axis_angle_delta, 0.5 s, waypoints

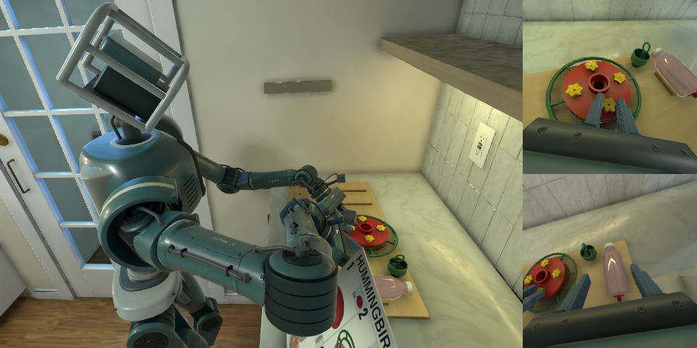R 487 -268 134, 69 -26 -68, -37 -93 -1, 72. L 588 -76 64, 46 -64 -62, -81 -59 0, 24. Base. Camera 135 -697 687, 23 83 -50, 95 -30 -6

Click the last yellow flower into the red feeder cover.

right position: 0.0 0.0 0.1
left position: -0.1 0.0 0.5; rotation: -0.97 0.25 -0.06 0.3; gripper: 1.3
base: 0.0 0.0 0.0
